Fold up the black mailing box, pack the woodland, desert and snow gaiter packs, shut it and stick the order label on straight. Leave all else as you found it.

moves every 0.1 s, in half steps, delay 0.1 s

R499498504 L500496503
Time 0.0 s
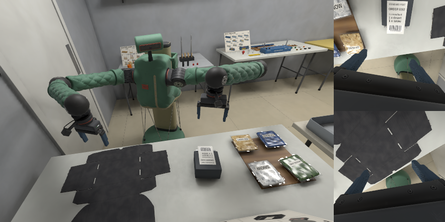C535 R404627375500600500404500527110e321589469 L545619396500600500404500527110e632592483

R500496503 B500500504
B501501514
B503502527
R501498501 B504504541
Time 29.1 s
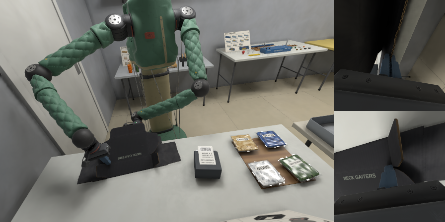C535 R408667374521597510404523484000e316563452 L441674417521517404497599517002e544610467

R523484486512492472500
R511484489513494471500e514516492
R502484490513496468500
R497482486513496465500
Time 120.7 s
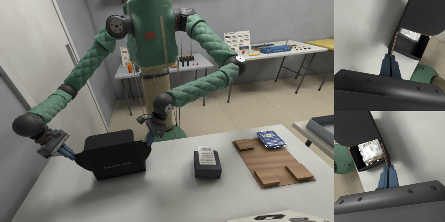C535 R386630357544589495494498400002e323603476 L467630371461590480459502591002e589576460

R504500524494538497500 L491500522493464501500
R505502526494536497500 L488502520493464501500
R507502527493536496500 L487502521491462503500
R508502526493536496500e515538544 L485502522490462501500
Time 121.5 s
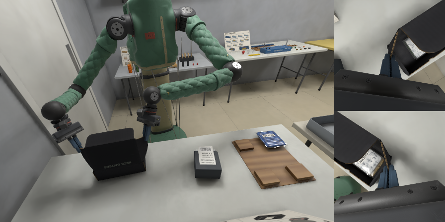C535 R388631366538585463442491419002e322615500 L462631380478585452417509555002e587585464

R512506521492536491500 L481506515489464505500
R514504523493536490500 L481506515489466505500
R515504521493534490500e555554539 L483506517489466505500e456536504
R517504520490534490500e562554538 L483506517489464505500e453534503
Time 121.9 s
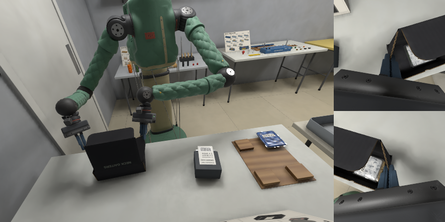C535 R390633371530580449421491439002e328624511 L458633383489580441405509530002e580594467

R517506520492536489500e563554539 L481506515489464505500
R515506519490534487500e566552536 L481506512489466508500
R515506516490534487500e574552534 L481508510489466508500
R520506514492534486500 L483508508487466510500
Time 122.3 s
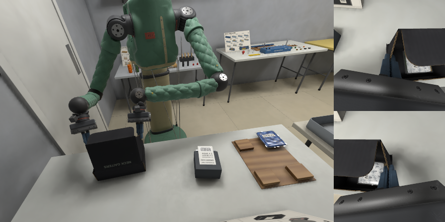C535 R393635374521574437408494462002e341636520 L454635385502574433400506504002e572602468

R520506514490534484500 L481508510487466510500
R518506516489534486500 L481508510487466510500
R514510517486528486500 L484512512484472507500
R508518520478516488500 L488520517476482501500e472522511
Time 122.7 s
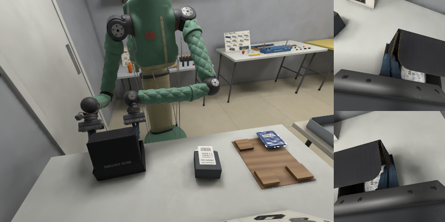C535 R396637377511568427401502487002e358646529 L450637386515567428402498478002e561610471

R502526523469506491500 L493526521469494497500e491516511
R501530524465500492500 L497530523466500494500e500516514
R500532523463498494500 L500534523465502492500e501514516
R497536517463496497500 L501536518463504491500e498512513
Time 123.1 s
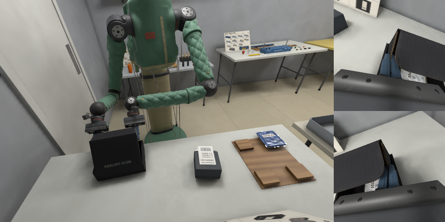C535 R397643381511549413401506490002e369650546 L449643390520549415403495474002e558614474

R496536515462496498500 L500538517463504491500e496512510
R496536515463496497500 L500538514465504490500e493512507
R497528514470496498500 L500530514472504491500e491508506
R500514508
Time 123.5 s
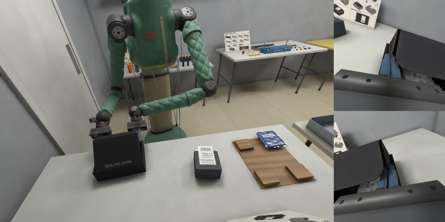C535 R395651384514523404401505486002e371649561 L449651393520523405402496479002e558617477

L501502504497500500500
R503496503500500500500
hold
hold
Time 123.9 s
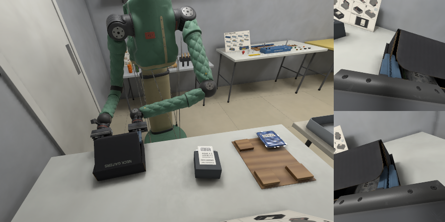C535 R395652384515519403401504486002e371648563 L449652394520518404402496479002e558617477

L500498503500500500518
hold
hold
hold
L501496501
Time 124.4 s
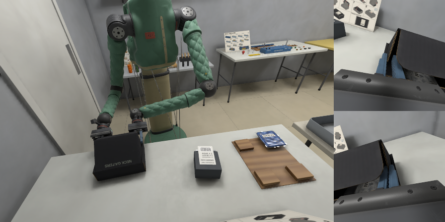C535 R395652384515519403401504486002e370648563 L449652394520518404402496479020e558617477

hold
L505490523501502499500
L510478568506508494500e534500512
L524466585513518487503e566482505
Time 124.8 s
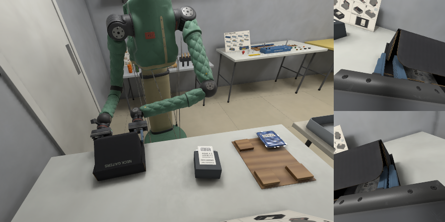C535 R395652384515519403401504486002e370648563 L449651398519519404402497480020e559618478

L544454560522532476500e602446488
L543442525527544468511e608412465
L516428499532548464500e582388443
L485422484532548464521e545378429
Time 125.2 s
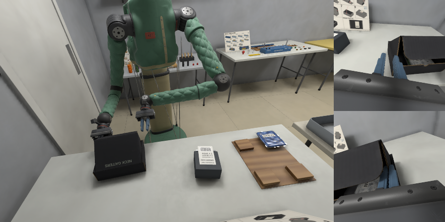C535 R396651385515519403401504486002e370648563 L456641408499534406402516507020e578607476

L469416477532550464500e527364421
L464422480533550465507e514358422
L459430478533550465500e496354424
L451450478535550464504
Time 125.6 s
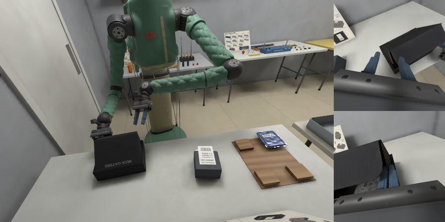C535 R395652384515519403401504485002e370647563 L450625403480557420418535546048e585580460

L440482475535550464500
L425508475535550464500
L420528475533548465500e398412443
L417536475532548467503
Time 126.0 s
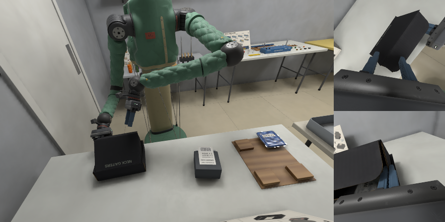C535 R395652384515519403401504486002e370648563 L436624398474580446451537579052e575555446

L425544478529542469500
L441546485522534476500
L475544497511516489500
L496534504
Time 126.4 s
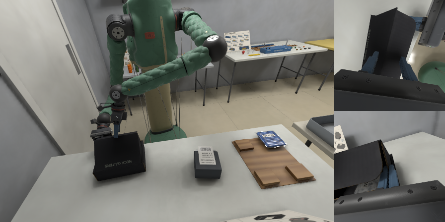C535 R395652384515519403401504485002e370647563 L421634393479593468482528594055e552545438

L506516503500500500500
hold
hold
hold
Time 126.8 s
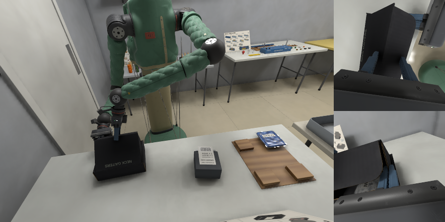C535 R396652384515519403401504486002e371648563 L422637393479593469483528595055e550547438

R500496503499500499518
hold
hold
hold
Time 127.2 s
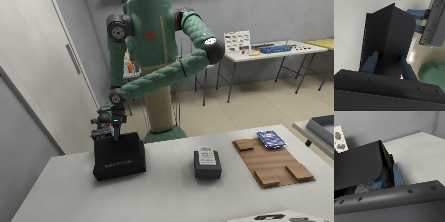C535 R395652384515519403401504486020e370648563 L421638393480593469483528595055e550547438

R491492520503500500500
R469484557506498500500
R444476563516496502500e427460540
R419476523534494501500e422470486
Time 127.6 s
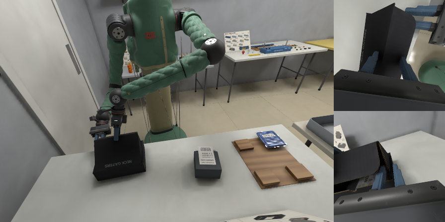C535 R391650392516522404401505485020e366645568 L421638393479593469483528595055e549548438

R424476468548492501509e412480412 L500500503
R459478420558490502500e405484339 L501506501
R497482397559490504518 L501512501500500500503e492504500
R510482398554492504500 L503512503
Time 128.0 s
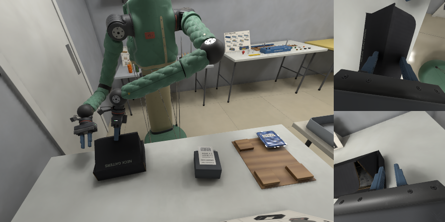C535 R379646385521550416402509482025e348639554 L421638393480593469483528594055e550548438

R511478405551492504508 L503508506
R513480415548492504500 L501502507
R514478422544492502500
R520482425544492502509e469426330
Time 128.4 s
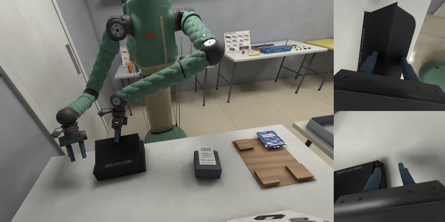C535 R381644362524580445403515480046e336632515 L421641393480593469483528594058e549548438

R539490440541494502500e473418343
R559498454541494502500e518446357 L501498504
R582508473541494502506e574494378
R605512493535494502500e595516403
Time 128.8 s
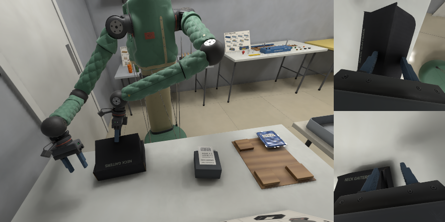C535 R391643349524593474404520481061e333618484 L421641394480593469483528594058e549548438

R619518510530494502506
R621520516528494500500
R609528517525496500503
R583542517518496502500
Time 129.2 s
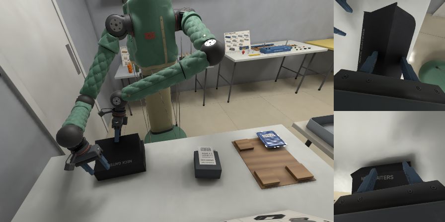C535 R415648350524597497404523482070e351621467 L421641394479593469483528594058e549548438

R555554516511498500500
R524558516
R505548517
R497528523500500500500
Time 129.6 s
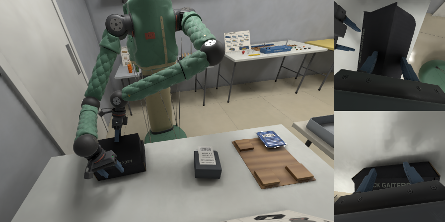C535 R425660353524597504405524483070e360625465 L421641394480593469483528594058e549548438

R495508524
hold
R500496506
hold
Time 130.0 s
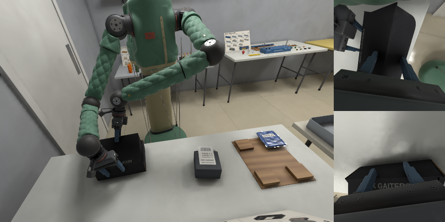C535 R424662356524597504405524483070e358626468 L421641394480593469483528594058e549548438

hold
hold
hold
R499494504
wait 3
L503498492484500498490
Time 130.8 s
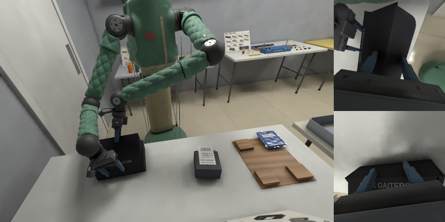C535 R424662357524597504405524483070e358626469 L421641394480593469483528595058e549548438

L506500483469500494485
L506510483462500492500
L504520490465500492500
L503526497473500495500
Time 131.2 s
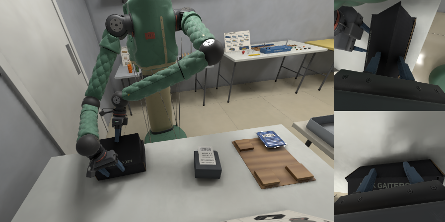C535 R424662357524597504405524483070e358626469 L422642391482586453484545588044e547548438

L501530504483500497505
L501532507490500498500e482528504
L501530510497500500510e487524504
L500516514514500503500e493510501
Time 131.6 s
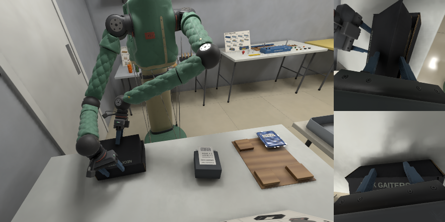C535 R424662357524597504405524483070e358626468 L422648391485579441485557581050e545553439

L498504521530500505504
L498502521531500506500
L498510521527500505500
L498522518518500505500
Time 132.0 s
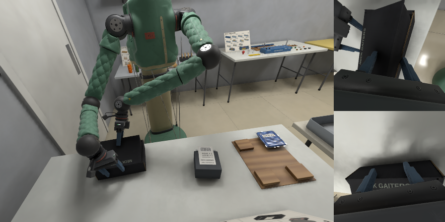C535 R424662357524597504405524483070e358626468 L421650394482587454484544589061e546553439

L500530514513500502500
L500534511
L500532508
L501524507501500501500
